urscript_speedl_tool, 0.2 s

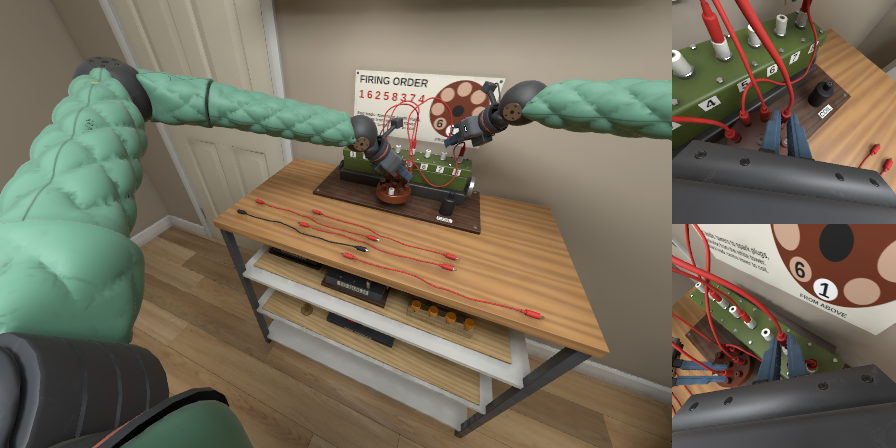R 344 269 712, -29 66 70, 92 0 39, 10. L 210 347 653, 73 65 21, 28 0 -96, 10. Base. Camera 1305, 0 64 77, 100 0 0

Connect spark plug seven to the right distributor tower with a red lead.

speedl(in_tool([-0.001, 0.001, -0.001, -0.06, 0.01, 0.04]), a=5) # right
rq_move(254) # right
speedl(in_tool([0.000, 0.000, 0.000, 0.00, 0.00, 0.00]), a=5) # left
rq_move(254) # left
set_base([0.000, 0.000, 0.00])
